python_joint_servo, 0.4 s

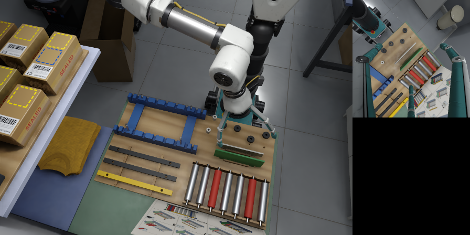R joints 97 41 -101 120 97 -64 60, 496 -15 1017, -3 32 -95, 96 27 7, 175, tips 0 -96 200, 83 48 200, -83 48 200. Torso joints 431. Base. Camera 921 -117 1765, -47 -14 -87, -26 96 -2
arm.servo_j([1.698, 0.710, -1.765, 2.089, 1.688, -1.112, 1.052])
arm.gripper.move(0.175)
arm.move_thumb(0.000, -0.096, 0.200)
arm.move_index(0.083, 0.048, 0.200)
arm.move_middle(-0.083, 0.048, 0.200)
torso.move(0.431)
base.move(0.000, 0.000, 0.000)

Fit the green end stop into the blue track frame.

arm.servo_j([1.554, 0.553, -1.633, 2.036, 1.528, -1.465, 1.431])
torso.move(0.429)
